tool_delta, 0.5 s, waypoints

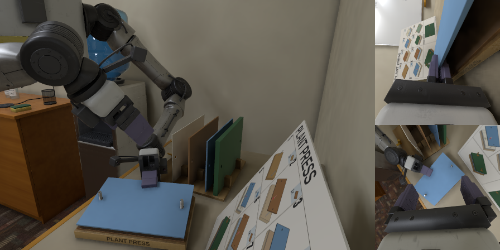R -113 147 429, 45 78 43, 67 2 -74, 94. L -95 337 521, 12 15 -98, 3 99 16, 3. Base. Camera 392, 0 32 95, 100 0 0

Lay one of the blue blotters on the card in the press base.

R499500500 L501502501499501500517 B500500500
